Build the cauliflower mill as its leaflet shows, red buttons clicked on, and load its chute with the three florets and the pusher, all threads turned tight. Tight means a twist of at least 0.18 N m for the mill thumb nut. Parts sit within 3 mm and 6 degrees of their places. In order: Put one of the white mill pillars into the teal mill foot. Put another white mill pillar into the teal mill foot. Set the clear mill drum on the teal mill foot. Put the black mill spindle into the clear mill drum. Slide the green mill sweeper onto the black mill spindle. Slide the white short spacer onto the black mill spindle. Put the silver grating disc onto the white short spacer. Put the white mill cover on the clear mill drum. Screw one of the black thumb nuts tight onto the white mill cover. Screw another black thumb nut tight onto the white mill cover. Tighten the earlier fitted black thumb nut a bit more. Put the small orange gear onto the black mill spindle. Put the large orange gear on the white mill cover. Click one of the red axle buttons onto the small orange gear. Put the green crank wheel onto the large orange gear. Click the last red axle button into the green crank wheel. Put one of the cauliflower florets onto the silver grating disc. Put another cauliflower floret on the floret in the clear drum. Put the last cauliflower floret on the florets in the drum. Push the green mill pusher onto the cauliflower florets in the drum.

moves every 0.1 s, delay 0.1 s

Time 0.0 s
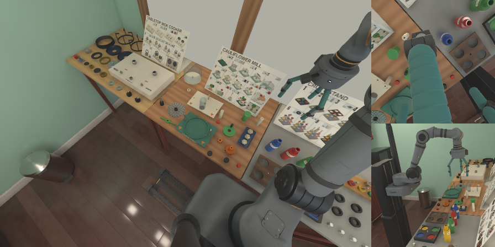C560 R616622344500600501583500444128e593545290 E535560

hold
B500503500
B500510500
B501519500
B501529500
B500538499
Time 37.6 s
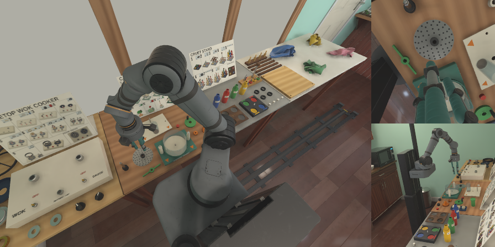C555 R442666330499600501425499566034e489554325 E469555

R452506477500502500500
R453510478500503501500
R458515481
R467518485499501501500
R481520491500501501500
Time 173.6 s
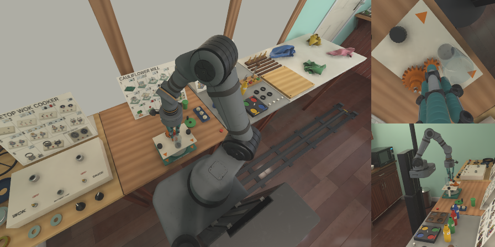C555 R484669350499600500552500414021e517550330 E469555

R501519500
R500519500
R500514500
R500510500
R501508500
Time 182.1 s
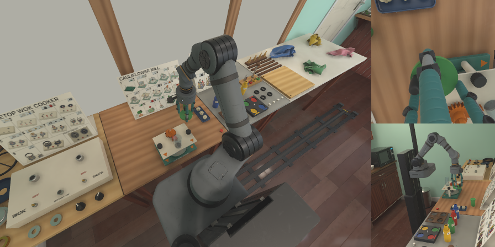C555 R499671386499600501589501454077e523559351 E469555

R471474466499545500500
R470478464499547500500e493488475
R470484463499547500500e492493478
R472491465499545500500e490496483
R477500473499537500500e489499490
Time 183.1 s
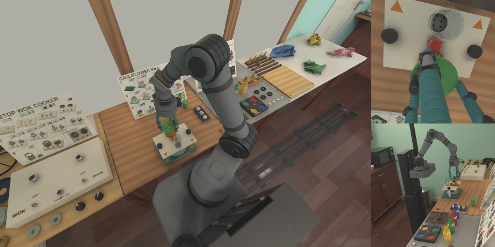C555 R478666360500600500491500400077e514552335 E469555

hold
hold
R500508501
R500516501501499500500
R500516501
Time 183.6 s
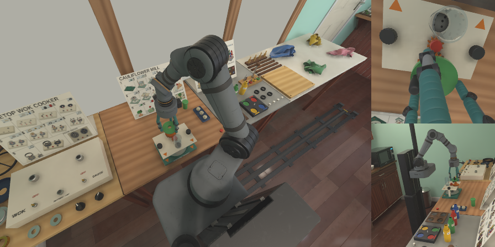C555 R478669361499600500491500400077e512554336 E469555

R500511500
R500509500
R500511500
R500512500500499500500
hold
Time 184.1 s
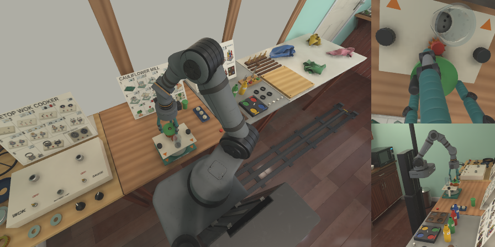C555 R477672361499600501492501400078e511555338 E469555

hold
hold
R500501500
R500492500
R500484500
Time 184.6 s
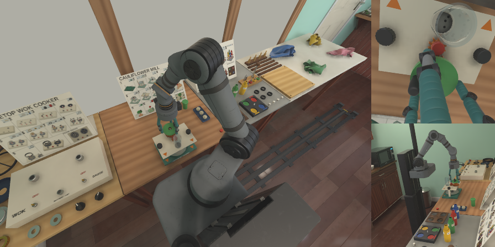C555 R478672361499600501493501400077e511555337 E469555

R501480499
R501487499
hold
hold
hold
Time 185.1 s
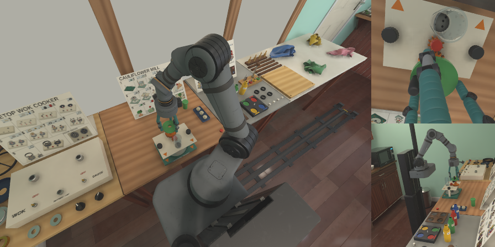C555 R478666360499600501492501400077e514552334 E469555

R500507500
R499514500501500500500
R499515501
R500510500
R501506500
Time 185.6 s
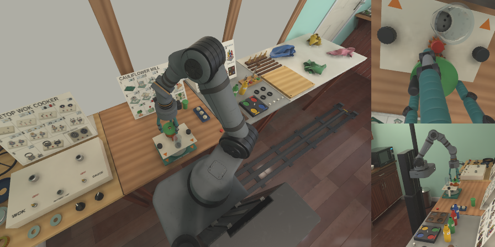C555 R478671361499600502493502400077e512554336 E469555

R501505500
hold
R499502501
hold
R498502500
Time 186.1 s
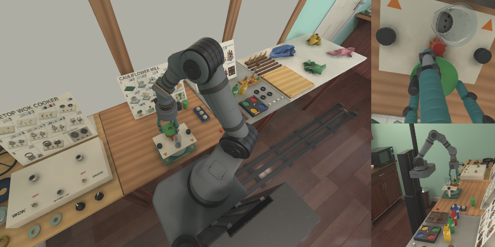C555 R478672361499600502492502400077e511555337 E469555

R499502499
hold
R500502499
R501502499
R501502500
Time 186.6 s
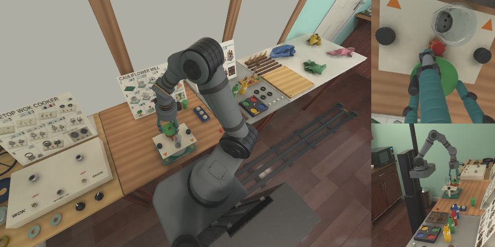C555 R478672361499600502493502400077e511555336 E469555

hold
R501502501
hold
R500502501
R499502501
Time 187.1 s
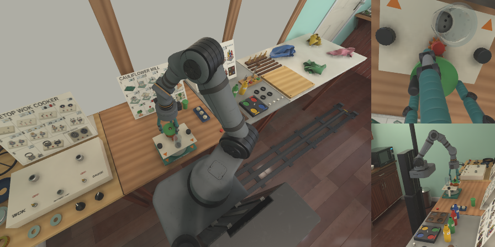C555 R478672361499600502493502400077e511555337 E469555

hold
R498502500
R499502499
hold
R501502499
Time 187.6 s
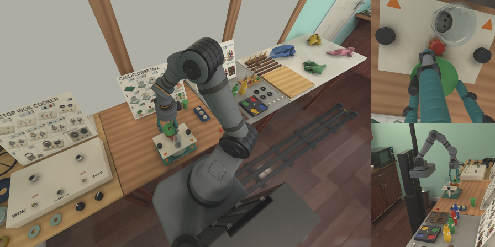C555 R478672361499600502492502400077e511555336 E469555

R501502499500500500500
R502502500
hold
R502502501
R501502502
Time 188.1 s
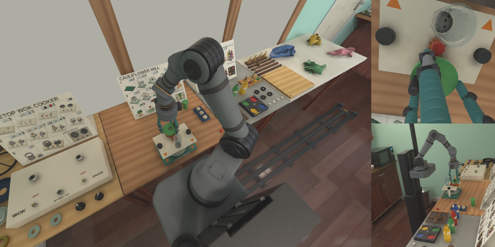C555 R478672361499600502493502400077e511555337 E469555

R500503501
R499505500
R499509500
R499512500
hold
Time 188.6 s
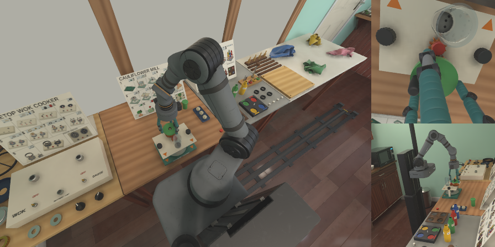C555 R478672361499600502492502400077e510555337 E469555

hold
hold
hold
R499501500
R499492500
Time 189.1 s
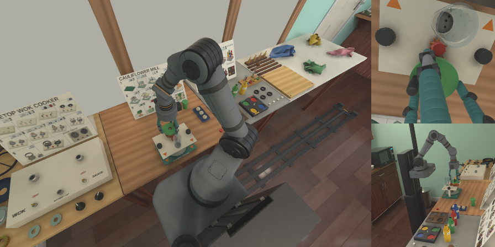C555 R478673361499600502492502400077e510555337 E469555

R499484500
R501481499
R501488500
hold
R499500501
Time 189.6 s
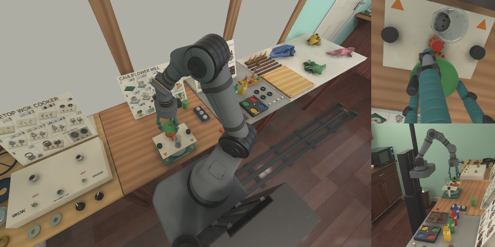C555 R478666361499600502493502400077e514552335 E469555

hold
R500501499
R500507499502500498500
R500513500503500497500
R499513500503499497500
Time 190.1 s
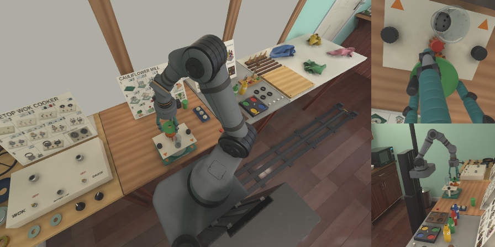C555 R478668361501600504492504400077e512552335 E469555

R500510500
R500507500
R501505500
R500502500
hold
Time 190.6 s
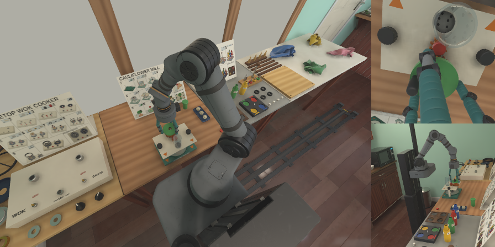C555 R478673361503600505493506400077e509555336 E469555

R499501500
hold
hold
R500501499
hold
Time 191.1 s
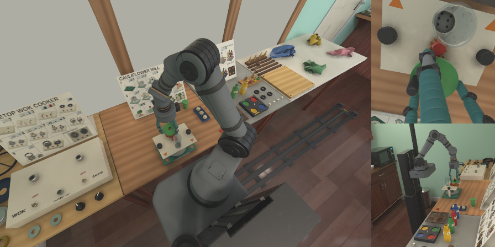C555 R478673361503600506493506400077e509555336 E469555

R501501499
R501501500
R501501501
hold
R500501502
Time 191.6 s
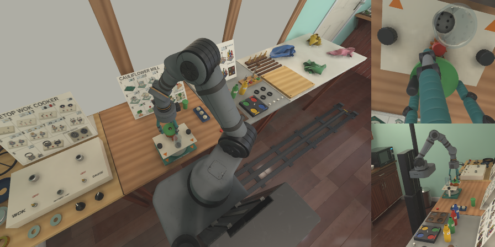C555 R478673361503600505493506400077e509555336 E469555

hold
R499501501
R498501500
hold
R498501499
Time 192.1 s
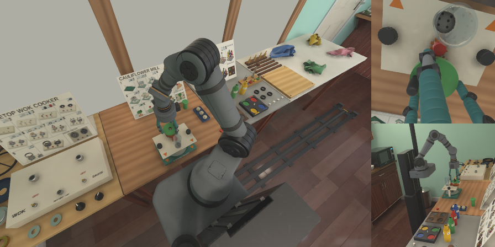C555 R478673361503600505493506400077e509555336 E469555

R499501498
hold
R501501500
R502501501
hold
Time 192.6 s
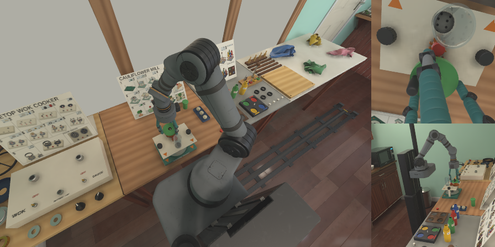C555 R478673360503600506493506400077e509555336 E469555

R501501502
R500501502
R499502501
R499503500
R499505500e499505499
